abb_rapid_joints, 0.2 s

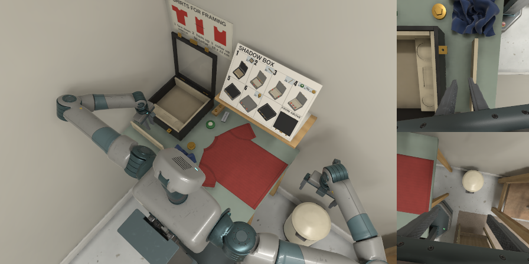R joints 79 69 -77 123 -92 95 -127, 480 -375 279, 0 0 -100, 1 -100 0, 128. L joints 45 98 -75 120 79 -61 -56, 334 572 136, 0 0 -100, -99 -14 0, 29. Torso joints 824. Base. Camera -76 -301 1565, 33 37 -87, 63 -77 -9
T_ROB_R: MoveAbsJ [79.2,68.7,-76.8,123.1,-91.6,94.9,-126.8], vmax, fine, tool0;
T_ROB_R: g_MoveTo 128.0;
T_ROB_L: MoveAbsJ [44.6,98.2,-75.4,120.2,78.7,-60.7,-56.1], vmax, fine, tool0;
T_ROB_L: g_MoveTo 29.0;
Set_torso [823.7];
Set_base [0.0,0.0,0.0];

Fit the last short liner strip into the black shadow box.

T_ROB_L: MoveAbsJ [45.9,101.2,-80.6,120.3,78.4,-56.5,-67.3], vmax, fine, tool0;
Set_base [-0.1,0.0,0.0];
